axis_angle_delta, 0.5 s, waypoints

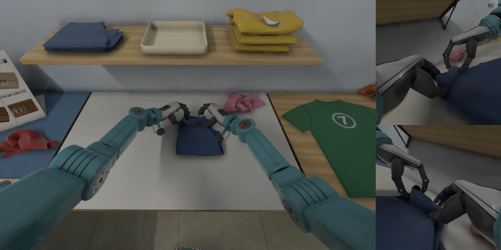R 649 -66 42, 35 51 -79, 81 26 53, 28, tips 15 25 124, 21 68 126, 4 69 125. L 643 15 43, 16 -53 -83, -76 47 -45, 28, tips 15 -25 125, 21 -68 125, 4 -68 125. Base. Head 0 50. Camera 130 0 607, 65 0 -76, 0 -100 0

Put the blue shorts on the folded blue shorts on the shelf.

right position: -0.6 -1.0 2.8; rotation: -0.03 -1.00 0.00 2.9; gripper: 2.8; thumb: 0.0 0.0 0.0; index: 0.0 0.0 0.0; middle: 0.0 0.0 0.0
left position: -0.5 1.0 2.8; rotation: 0.04 -1.00 0.02 2.6; gripper: 2.8; thumb: 0.0 0.0 0.0; index: 0.0 0.0 0.1; middle: 0.0 -0.1 0.0
base: 0.0 0.0 0.0
head: 0.0 -0.1
